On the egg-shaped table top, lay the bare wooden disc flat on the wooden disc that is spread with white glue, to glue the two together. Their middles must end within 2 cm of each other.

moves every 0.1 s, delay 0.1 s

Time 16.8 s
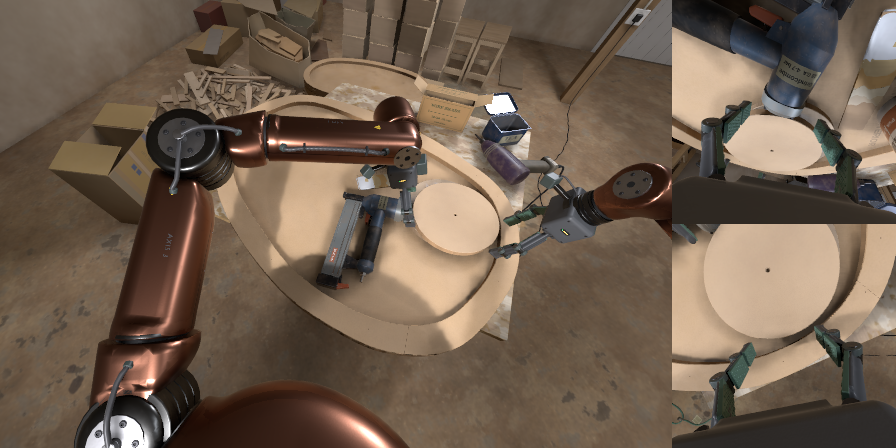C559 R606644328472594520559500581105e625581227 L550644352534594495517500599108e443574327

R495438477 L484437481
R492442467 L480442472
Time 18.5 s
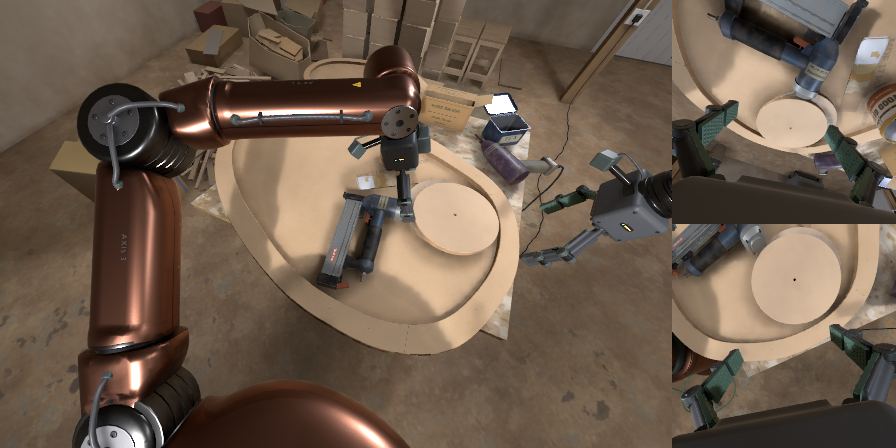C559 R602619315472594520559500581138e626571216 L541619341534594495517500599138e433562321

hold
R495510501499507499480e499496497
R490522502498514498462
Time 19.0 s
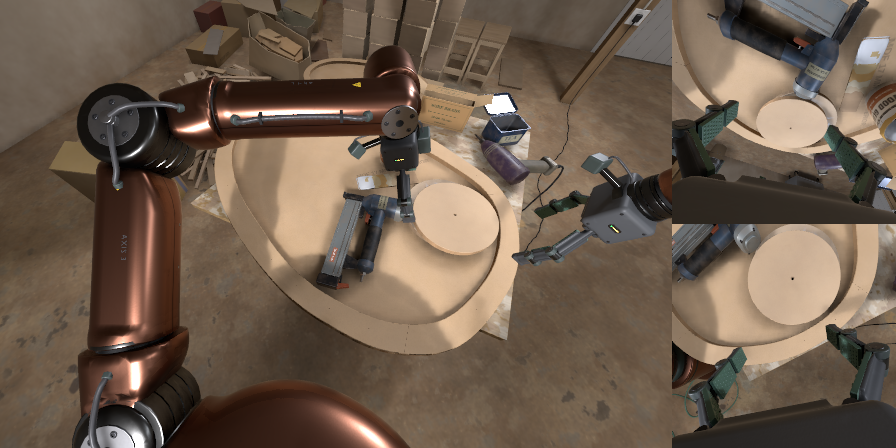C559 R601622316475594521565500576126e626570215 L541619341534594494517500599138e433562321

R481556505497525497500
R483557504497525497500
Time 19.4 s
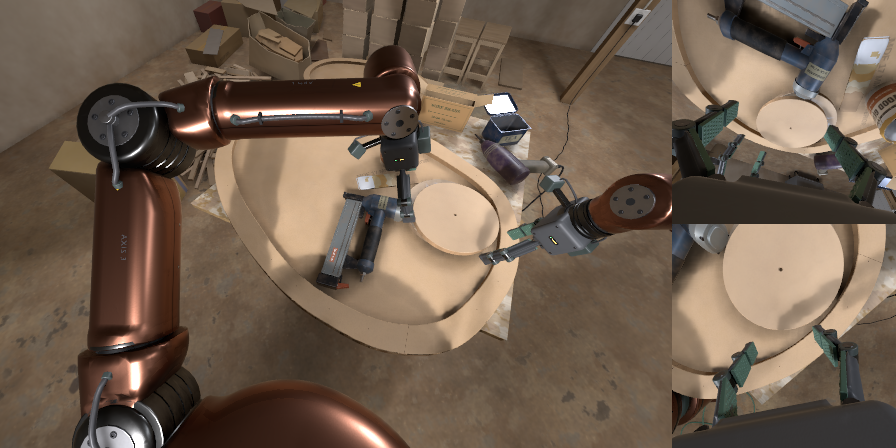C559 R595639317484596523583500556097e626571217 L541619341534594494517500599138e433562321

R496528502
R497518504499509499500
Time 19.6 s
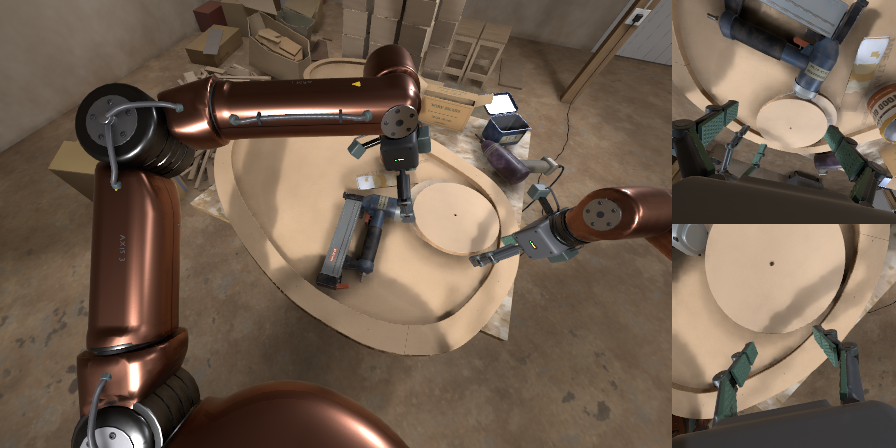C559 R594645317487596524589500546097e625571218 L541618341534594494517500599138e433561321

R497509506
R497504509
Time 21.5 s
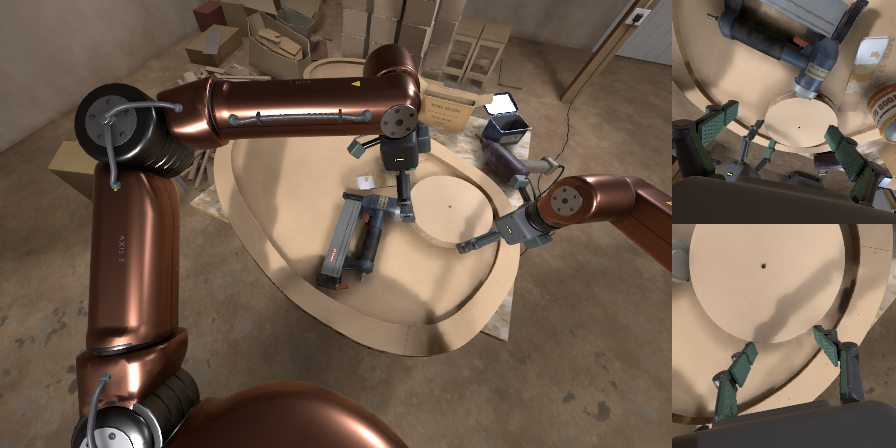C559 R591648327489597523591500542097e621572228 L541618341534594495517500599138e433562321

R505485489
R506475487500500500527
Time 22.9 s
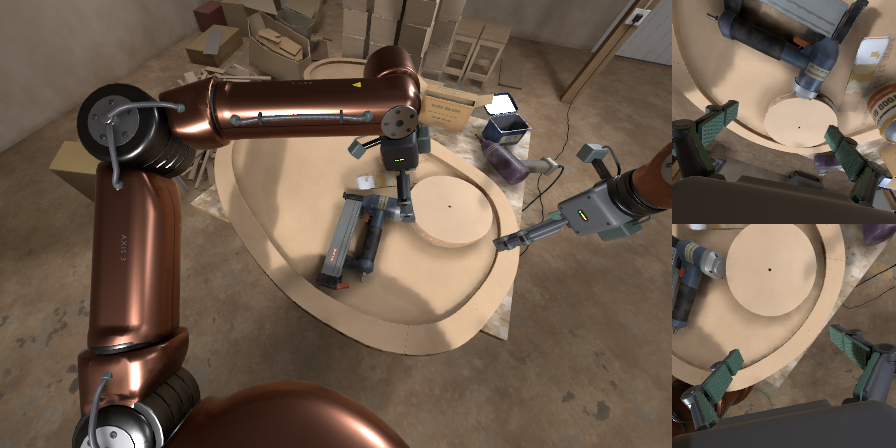C559 R597618315489597524591500542138e622563215 L541619341534594494517500599138e433562321

hold
hold
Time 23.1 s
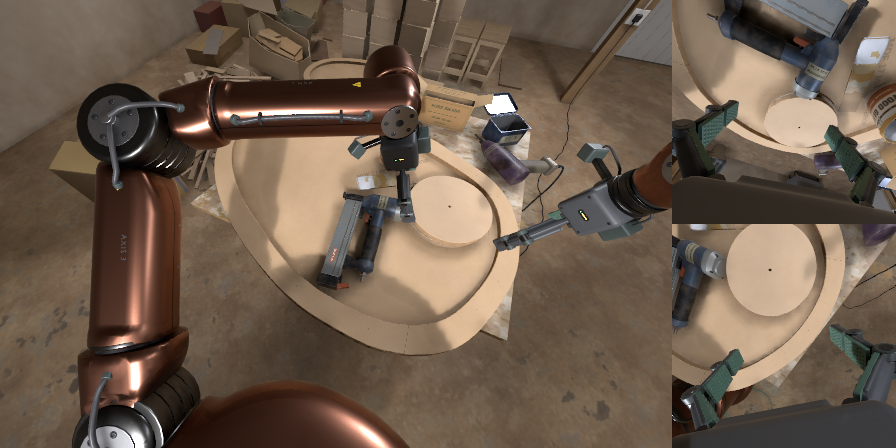C559 R597618315489597524591500542138e622562215 L541619341534594495517500599138e433562321

hold
R500499499
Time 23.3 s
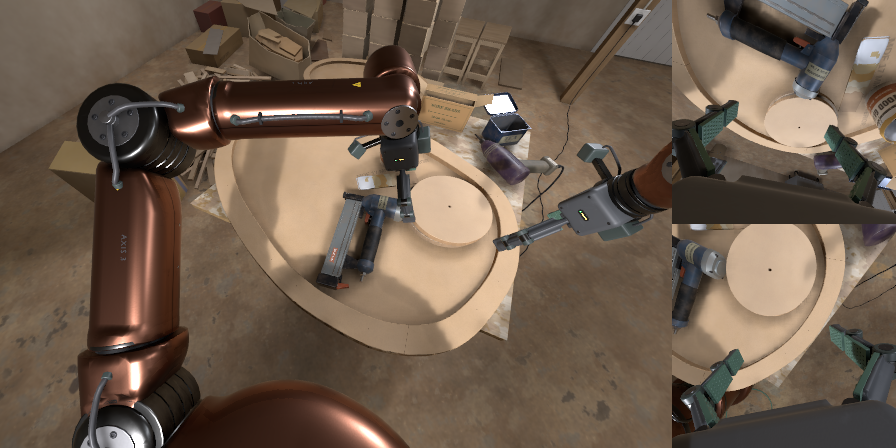C559 R597618315489597524591500542138e622562215 L541619341534594495517500599138e433562321

hold
hold
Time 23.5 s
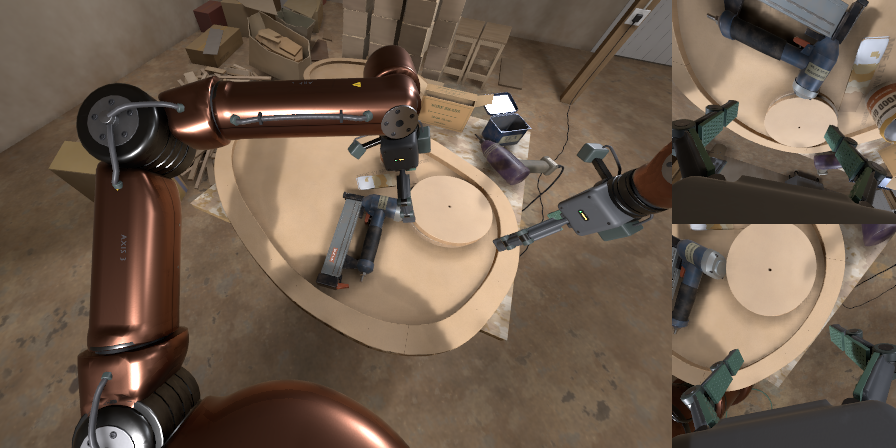C559 R597618315489597524591500542138e622562215 L541619341534594495517500599138e433562321

hold
hold
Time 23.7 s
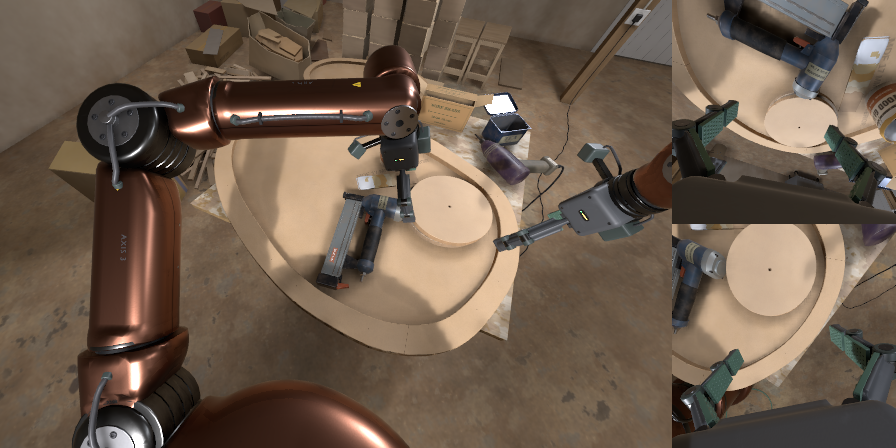C559 R597618315489597524591500542138e622562215 L541619341534594495517500599138e433562321

done
